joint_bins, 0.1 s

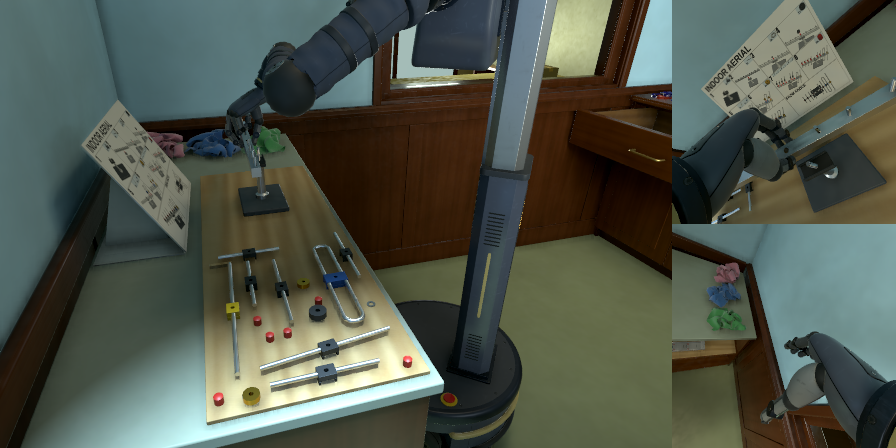R joints 15 121 -19 117 103 -40 21, 449 -442 1222, 0 0 -100, 100 0 0, 96, tips 15 -12 123, 21 106 124, 4 106 125, -13 107 122, -28 104 102. L joints 42 46 -63 116 20 -100 96, 494 242 966, 0 0 -100, -76 -65 0, 15, tips 15 -30 124, 24 -60 126, 6 -60 125, -10 -41 57, -21 -41 52. Torso joints 825. Base. Camera -166 1139 1298, 37 -80 -46, -91 -42 -1

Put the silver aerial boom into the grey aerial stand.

128 128 128 128 128 128 129 255 128 128 128 128 128 128 128 128 128 128 128 128 128 128 128 127 125 127 128 126 126 130 1 128 128 128 128 128 128 128 128 128 128 128 128 128 128 128 128 128 128 128
